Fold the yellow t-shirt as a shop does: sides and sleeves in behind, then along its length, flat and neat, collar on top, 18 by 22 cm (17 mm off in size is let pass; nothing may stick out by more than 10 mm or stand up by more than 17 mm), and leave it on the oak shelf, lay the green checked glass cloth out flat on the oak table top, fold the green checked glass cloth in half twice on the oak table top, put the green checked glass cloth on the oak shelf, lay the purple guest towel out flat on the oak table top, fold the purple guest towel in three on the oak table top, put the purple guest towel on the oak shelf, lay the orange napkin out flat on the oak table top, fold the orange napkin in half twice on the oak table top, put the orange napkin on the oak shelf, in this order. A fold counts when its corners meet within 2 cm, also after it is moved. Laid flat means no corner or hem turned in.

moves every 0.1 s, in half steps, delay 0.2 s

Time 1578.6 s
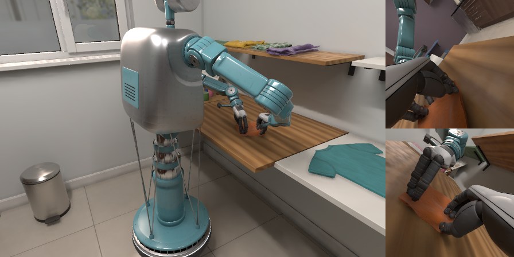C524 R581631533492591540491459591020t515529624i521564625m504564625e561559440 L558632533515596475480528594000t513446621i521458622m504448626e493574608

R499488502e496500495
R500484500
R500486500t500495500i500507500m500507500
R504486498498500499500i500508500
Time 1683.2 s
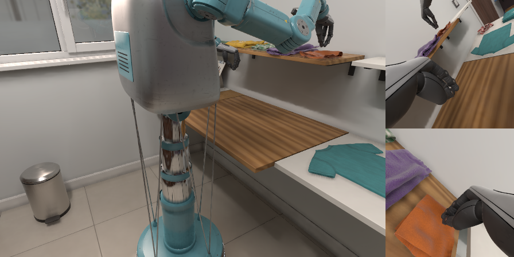C524 R639526532514599508585484550000t514542624i521549625m504549625e577514459 L548558568526597495405526517000t511455620i523453624m502449626e446520604

R469490450508500486500t501501499i501501500m500501501
R466496446508500486500t501500499i501502500m500502500
R467498444510500487500t501501499
R468496443509500484500m500501500e486536428
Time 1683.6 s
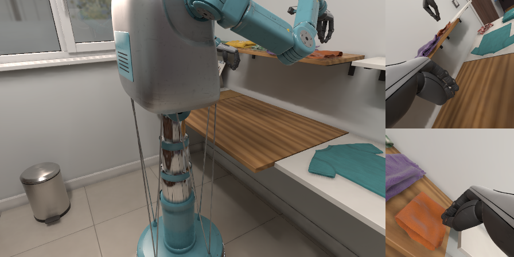C524 R634522523524596514583472549000t513542623i522548625m503549625e576522448 L548558568526597495405526517000t511455620i523453624m502449626e446520604

R467498442509500484500 Lt499501501
R466498443508500486500m500499500
R470498448507500488500
R475498456507500488500
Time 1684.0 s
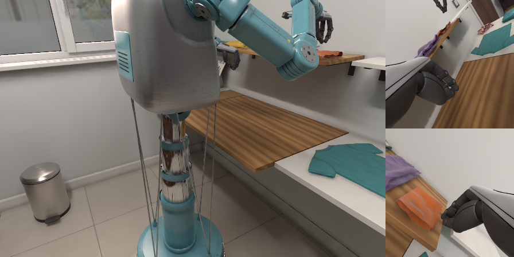C524 R627521510535591521579460547000t513541623i522548625m503551625e573530433 L548558568526597495405526517000t511455620i523453624m502449626e446520604

R483500469505500491500t501502499 Lt499501500
R489500482502500497500
R495500493
hold
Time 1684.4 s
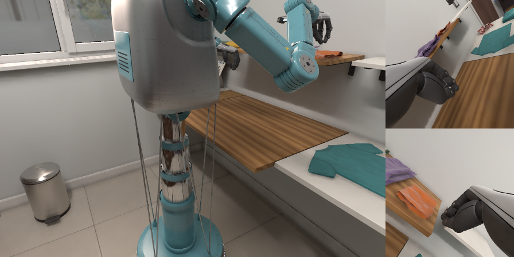C524 R622521501543587525575450544000t513541623i522548625m503550625e568535422 L548558568526597495405526517000t511455621i523453624m502449626e446520604

Rm501499500
hold
Ri501503501
R498502503501500498500t501498500i502507501m500504500
R496506507t500489501i502515502m500509500
R490512517503500495500t500484501i501519501m500514501
